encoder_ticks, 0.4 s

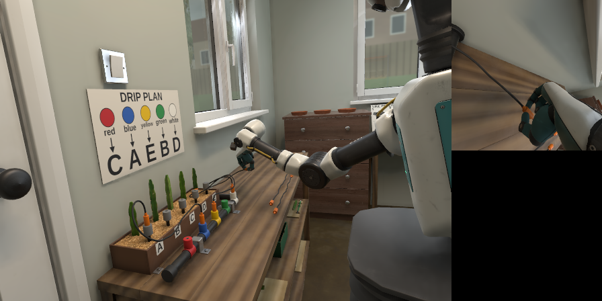R joints 60 24 63 -6 -80 10, 648 -523 95, -12 -23 -96, 87 -49 1, 2, tips 19 34 106, 18 57 108, 7 45 62, -10 43 56, -22 42 50. Torso joints 188. Base. Camera 165 540 409, 48 -86 -18, -88 -47 -8
2736,2321,2764,1978,1135,2156,2,19,34,106,18,57,108,7,45,62,-10,43,56,-22,42,50,188,0,0,2048

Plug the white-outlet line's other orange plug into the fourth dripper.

2700,2383,3017,2277,983,2365,0,22,59,89,24,33,89,7,45,62,-10,43,56,-21,41,50,188,0,0,2048
